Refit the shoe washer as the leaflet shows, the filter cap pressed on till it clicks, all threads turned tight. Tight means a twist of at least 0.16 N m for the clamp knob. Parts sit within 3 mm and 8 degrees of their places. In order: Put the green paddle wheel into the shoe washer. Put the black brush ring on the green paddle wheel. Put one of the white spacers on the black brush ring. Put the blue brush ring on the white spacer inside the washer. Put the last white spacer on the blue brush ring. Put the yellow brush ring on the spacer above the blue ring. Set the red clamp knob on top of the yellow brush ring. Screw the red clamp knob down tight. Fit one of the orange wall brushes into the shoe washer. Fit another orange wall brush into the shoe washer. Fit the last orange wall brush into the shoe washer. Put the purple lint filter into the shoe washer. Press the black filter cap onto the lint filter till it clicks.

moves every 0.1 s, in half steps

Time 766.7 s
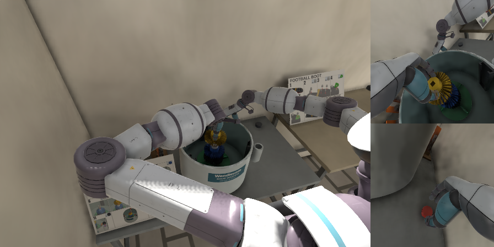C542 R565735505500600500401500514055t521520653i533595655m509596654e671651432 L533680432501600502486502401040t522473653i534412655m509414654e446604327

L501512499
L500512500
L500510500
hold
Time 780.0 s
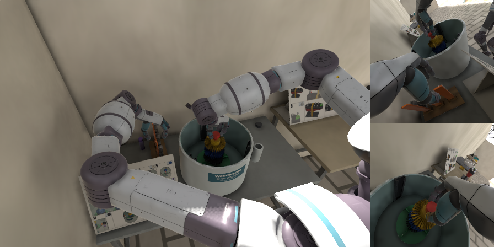C542 R534682432496600504581501559032t522531653i534583655m509584654e619596425 L458688438500600500403500475058t522481653i533403655m509403654e445619328

R501500496497554497500e445440459
R501500496499534499500e435378429
R503498497500528500500e432376417
R501498499500528500500e434408422
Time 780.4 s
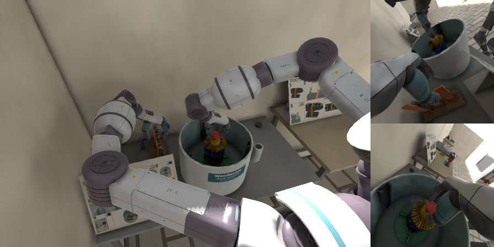C542 R534682431499600505598500521032t523530653i534583655m509584654e606578413 L458688438500600500403500475058t522481653i533403655m509403654e445619328

R503498500499524499500e450442439
R503498500499514499500t499517496i498489497
hold
hold
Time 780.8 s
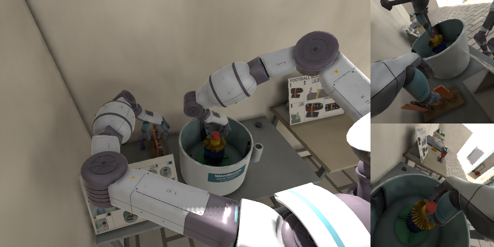C542 R534682432500600505600500509032t522530653i534583655m509584654e600571405 L458688439500600500403500475058t522481653i533403655m509403654e445619328

hold
R501500499t500511498i499494499m500496499
Rt500502500i500499500m500499500
R501500499494498500500t500499500i500501500m500501500
R500502500490492499500e516520521
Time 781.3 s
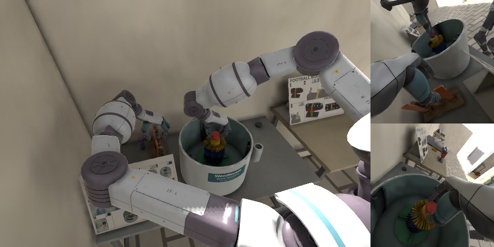C542 R534682432500600504600500509034t522529654i534583655m509584655e600571406 L458688438500600500403500475058t522481653i533403655m509403654e445618328

R500502500491454497500t500500499i500501500m500501500e544536547
R500504500496414499500t499500500i500501500m500502500e575554570
R500500500499392501500t499496500i500504500m500504500e598568580
R500500500501388501500t499494500i499508499m500507500e601562570
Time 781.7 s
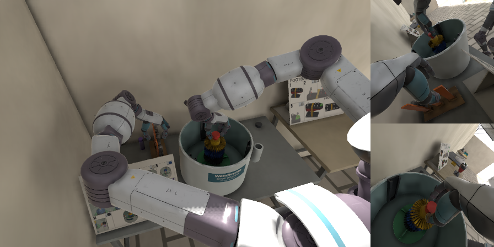C542 R534683431501600499583500555039t522527653i534586655m509587654e613581418 L458688438500600500403500475058t522481653i533403655m509403654e445618328

R500498500501386501500t500496500m500505500
R499498499501386501500t500499500i500503500
R497498497501386501500
R500500497499386501500e611486522
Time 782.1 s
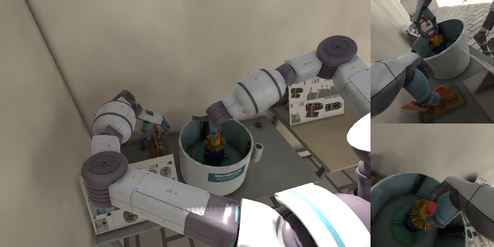C542 R534682432501600500519500598048t522523653i534592655m509592654e632583425 L458688438500600500403500475058t522481653i533403655m509403654e445619328

R503500500499386501500
R503498503499386501500e618502517
R503502500499392501500
R500500500497400503500e597514511
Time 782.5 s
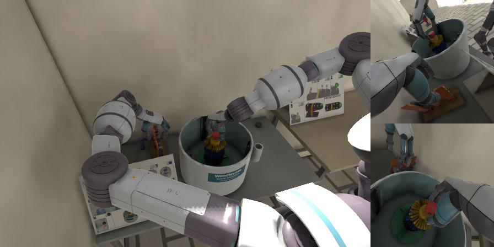C542 R534682432502600500452501588048t522524653i534592655m509592654e653583428 L458688438500600500403500475058t522481653i533403655m509403654e445618328

R501500499497412503500
R501498501499424504500
R501502499499434501500e534508502
R500500500499438501500
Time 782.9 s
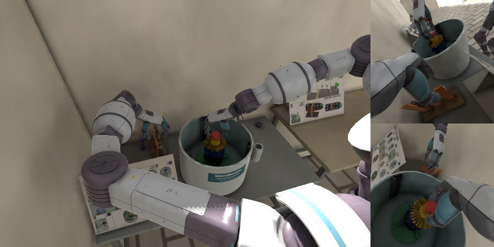C542 R535683431502600501409501541048t522524653i534592655m509592654e664585429 L458688438500600500403500475058t522481653i533403655m509403654e445618328

R499498501499442501500
R499500501497444503500e530562517
R499500501496444502500e529606527
R500502503497442500500e524634528
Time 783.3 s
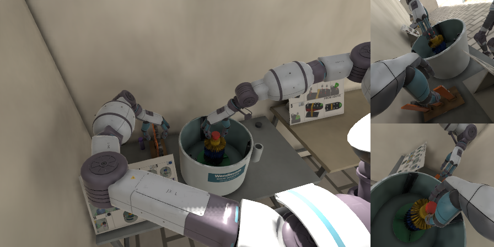C542 R534682431501600501400501502048t522524653i534592655m509592654e668595432 L458688438500600500403500475058t522481653i533403655m509403654e445619328

R500502503497440500500
R499498501500434500500
R500502497499426499500
R497500497499420499500
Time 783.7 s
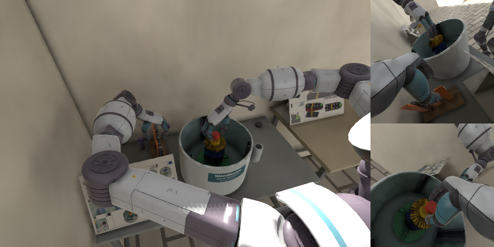C542 R535682432500600501410501457048t522524653i534592655m509592654e667616435 L458688438500600500403500475058t522481653i533403655m509403654e445618328

R497502500499410499500e425556504
R497502500499398499500
R499500499499390499500e385524494
R497500497500388497500e375504487
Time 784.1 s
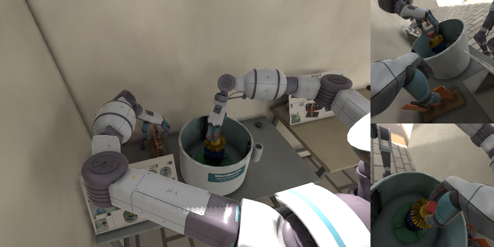C542 R535683432499600500457500410048t522524653i534592655m509592654e650626435 L458688439500600500403500475058t522481653i533403655m509403654e445619328

R497498497501386496500e373480480
R497500497501386496500e377478476
R497498500501386496500e387464471
R497500500501386496500e398438468
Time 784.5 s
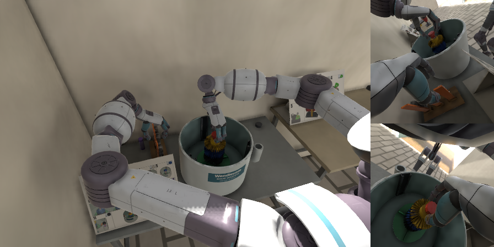C542 R534683431498600500535500406048t522524653i534592655m509592654e627622431 L458688438500600500403500475058t522481653i533403655m509403654e445618328

R499498499504386496500e414430469
R500498497504390496500
R500496497503422497500
R500498500501464496500
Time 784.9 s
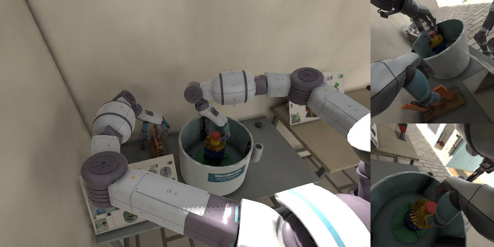C542 R534682431499600499586501448048t522524653i534592655m509592654e615613426 L458688438500600500403500475058t522481653i533403655m509403654e445618328

hold
hold
hold
hold
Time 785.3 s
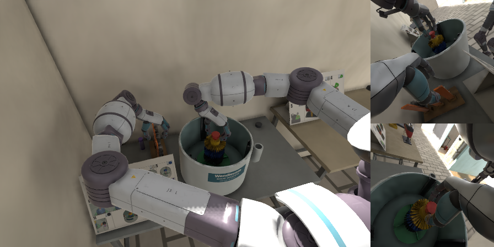C542 R534682431500600500589500455048t522524653i534592655m509592654e614613426 L458688439500600500403500475058t522481653i533403655m509403654e445618328

R500500500t500504500i500496500m501497500
Rt500506500i500494500m501495500
Rt500506500i500494500m500495500
Rt500505500i500494500m500495500
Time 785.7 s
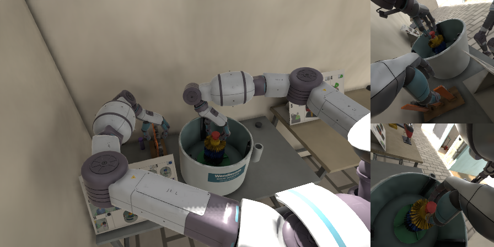C542 R534682431500600500589500455040t522528653i534587655m509588654e614613426 L458688438500600500403500475058t522481653i533403655m509403654e445618328

Rt500499500i500494500m500495500
Ri500498500m500495500
Rt500503499i499497499m500499500
Rt501512498i499494499m500498499
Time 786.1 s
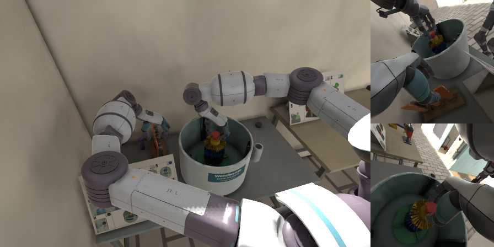C542 R535682431500600500589500455036t521528653i534583655m509584655e614613426 L458688438500600500403500475058t522481653i533403655m509403654e445618328

Rt501519496i499491498m499495498
Rt501519496m499494497
R500500500501516501500i499490497m500493497e506500503
R501500499500558503500e520492508
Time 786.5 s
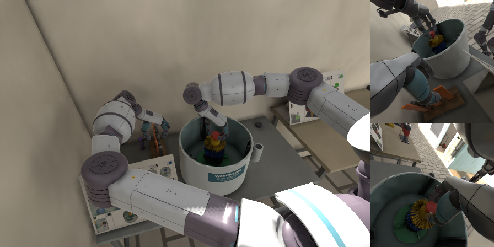C542 R534682431500600501585500448033t521530653i534583655m509583654e614613426 L458688438500600500403500475058t522481653i533403655m509403654e445618328

R501502499500594503500t502517496m500493498e537484513
R501502501499610501500t502519496e556492519
R501500501499614501500t503521495i498490497m499492498
R501502501497614503500i498489497
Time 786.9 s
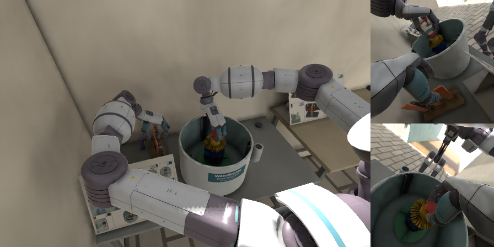C542 R534682431501600501534501406033t520530653i534582655m509583654e624612429 L458688438500600500403500475058t522481653i533403655m509403654e445618328

R501502501499614504500
R501502501499614504500e624494523
R501502501499614504500
R501502501499614504500e619462507
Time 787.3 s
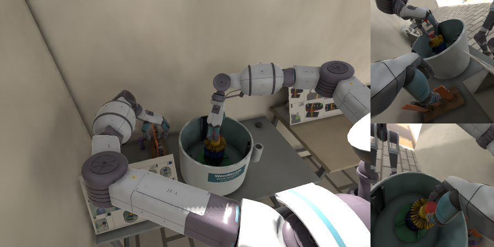C542 R534682431502600501447501415032t520530653i534582655m509583654e647611434 L458688438500600500403500475058t522481653i533403655m509403654e445619328

R503500500502610504500
R503500500502600504500e579420489
R503500500500592506500e550398478
R503500500502578504500
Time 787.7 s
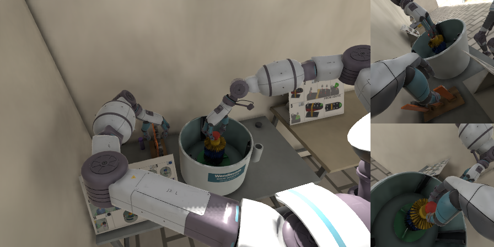C542 R534682431501600500405501469032t520530653i534583655m508583654e662595432 L458688438500600500403500475058t522481653i533403655m509403654e445618328

R503500500503564503500e492378462
R501502499501556501500e459364448
R501502499501554501500
R501500499501548501500
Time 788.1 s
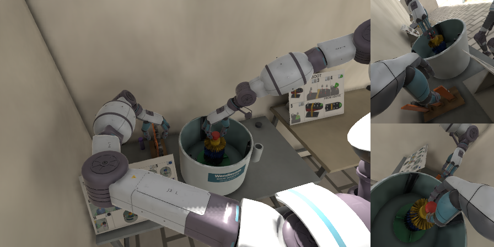C542 R534682431500600499400500504032t520530653i534583655m508583654e655569422 L458688439500600500403500475058t522481653i533403655m509403654e445619328

R501500499503540500500e395370407
R501502499501536499500t505520495
R503500500501528499500e391410403
hold
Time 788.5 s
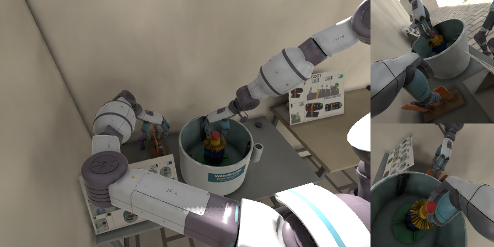C542 R534682432500600499405500531032t521530653i534583655m508583654e635547404 L458688438500600500403500475058t522481653i533403655m509403654e445618328

R504500498501504499500
hold
hold
R501502499t503517496i498489497m500492497
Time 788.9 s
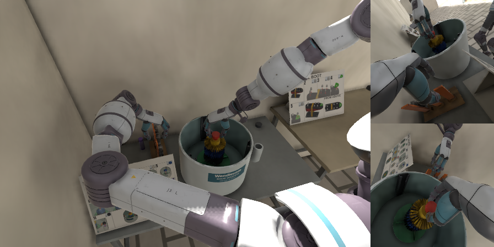C542 R534682432500600499405500532032t522531653i534583655m508583654e631544401 L458688439500600500403500475058t522481653i533403655m509403654e445619328

Rt501508499i499495499m500497499
R500502497t499500500i500501500m500501500
R497502497499498499500e526520527
R496502496499490499500t500499500m500501500e582564576
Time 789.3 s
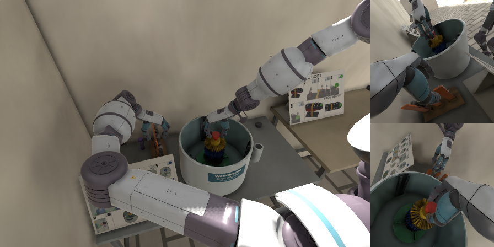C542 R534682431501600499405501531036t520528653i534585655m508585655e633545402 L458688438500600500403500475058t522481653i533403655m509403654e445618328

R499502501500480500500i500501500e615600602
R503502506500474500500t502500500i500502500m500502500
R502500504500474500500t501496500i500507500m500506500
R499498499500474500500t500495500m500507500
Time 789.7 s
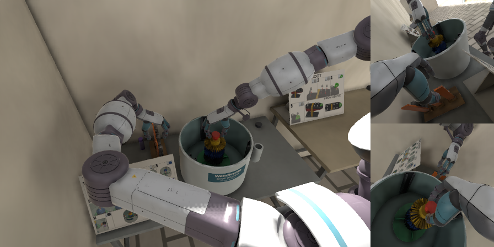C542 R534683432501600500401501516040t521527653i534587655m508587655e653565420 L458688439500600500403500475058t522481653i533403655m509403654e445618328

R497500497500472500500t500497500
R499502499499460501500i499501500m501502500
R501502501497448500500t500501500
R504502504497440500500e528630540
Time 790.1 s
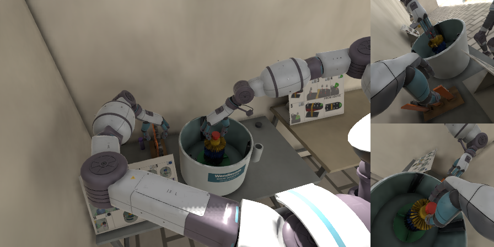C542 R534682431501600500401501483048t521524653i534591655m509592655e663587430 L458688438500600500403500475058t522481653i533403655m509403654e445618328

R500500503499432499500
R496500499499424499500
R496502496499414499500e450592516
R497502497499402499500
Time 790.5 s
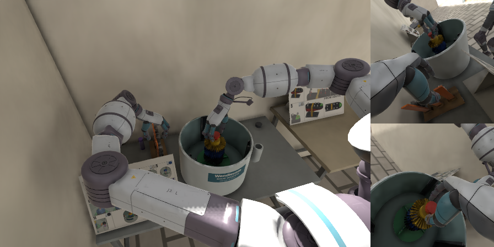C542 R534682431500600501426501433047t521524653i533591655m509592655e661609434 L458688438500600500403500475058t522481653i533403655m509403654e445618328

R497502500500392497500e395554501
R496502499498386496500e374532492
R494498497500384494500
R496500496501384496500e370506478
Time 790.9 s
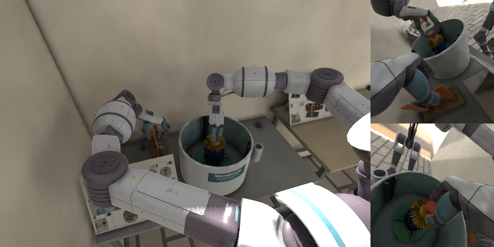C542 R534682432498600500487500401047t521524653i533591655m509592655e640618434 L458688439500600500403500475058t522481653i533403655m509403654e445619328

R496500496503386494500e382492471
R497498497503386494500e393482468
R497498497504384496500e411476469
R499498499504384496500
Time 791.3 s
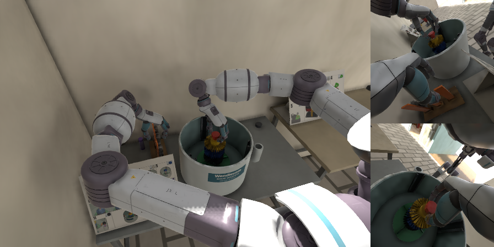C542 R534682431497600499571501429047t521524653i533591655m509592655e620616428 L458688438500600500403500475058t522481653i533403655m509403654e445618328

R499498499505394494500e450466478
R499498499504434496500
hold
hold
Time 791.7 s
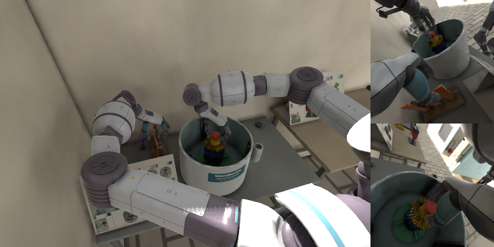C542 R534682431499600499592501462047t521524653i533591655m509592655e614612426 L458688438500600500403500475058t522481653i533403655m509403654e445619328

hold
hold
Rt500501500i500499500m500499500
Rt500504500i500495500m500496500
